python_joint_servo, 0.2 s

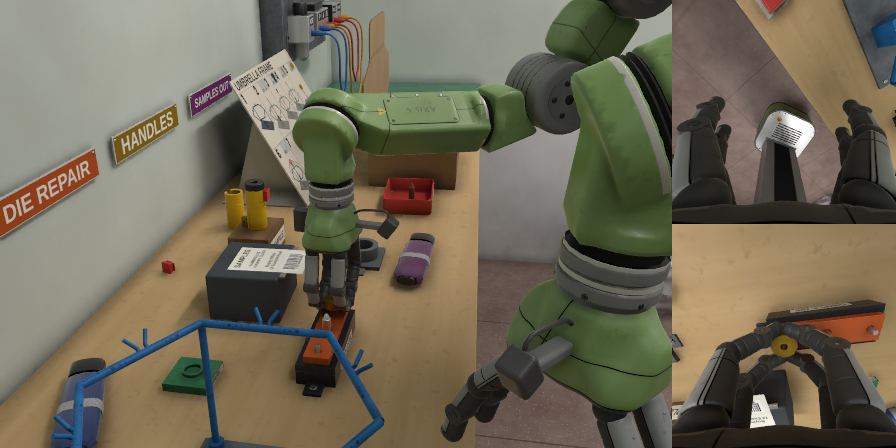R joints -2 3 18 73 142 114 84, 491 -184 55, 0 0 -100, 50 86 0, 0, tips 19 -8 146, 18 5 144, -18 8 145, -18 -3 144. L joints 18 -19 45 87 131 139 -133, 437 297 178, 9 -3 -100, 44 -89 7, 126, tips 18 74 147, 18 -74 147, -18 -74 147, -18 74 147. Torso joints 802. Base. Camera 647 602 522, -18 -90 -40, -98 21 -3
right.servo_j([-0.033, 0.051, 0.312, 1.266, 2.483, 1.990, 1.473])
right.gripper.move(0.000)
right.move_thumb(0.019, -0.008, 0.146)
right.move_index(0.018, 0.005, 0.144)
right.move_middle(-0.018, 0.008, 0.145)
right.move_ring(-0.018, -0.003, 0.144)
left.servo_j([0.312, -0.327, 0.787, 1.510, 2.279, 2.419, -2.321])
left.gripper.move(0.126)
left.move_thumb(0.018, 0.074, 0.147)
left.move_index(0.018, -0.074, 0.147)
left.move_middle(-0.018, -0.074, 0.147)
left.move_ring(-0.018, 0.074, 0.147)
torso.move(0.802)
base.move(0.000, 0.000, 0.000)

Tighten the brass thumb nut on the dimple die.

right.servo_j([-0.037, 0.056, 0.296, 1.286, 2.475, 1.994, 1.737])
right.move_thumb(0.018, -0.004, 0.145)
right.move_index(0.018, 0.004, 0.144)
right.move_middle(-0.018, 0.003, 0.143)
right.move_ring(-0.018, -0.004, 0.144)
left.servo_j([0.312, -0.329, 0.788, 1.512, 2.279, 2.419, -2.321])
